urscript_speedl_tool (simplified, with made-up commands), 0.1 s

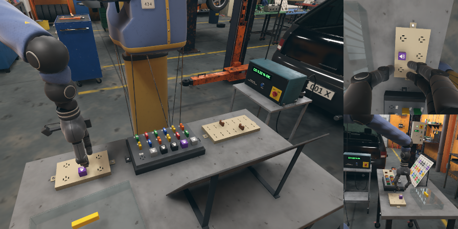R -302 516 484, 0 100 0, -37 0 93, 30, tips 0 -27 177, 15 25 178, -15 26 178. Base. Camera 620, 0 57 82, 100 0 0

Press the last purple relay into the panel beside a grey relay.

speedl(in_tool([0.058, 0.005, 0.052, 0.03, 0.00, 0.00]), a=5)
rq_move(205)
set_thumb([0.000, 0.000, 0.000])
set_index([0.000, 0.000, 0.000])
set_middle([0.000, 0.000, 0.000])
set_base([0.000, 0.000, 0.00])
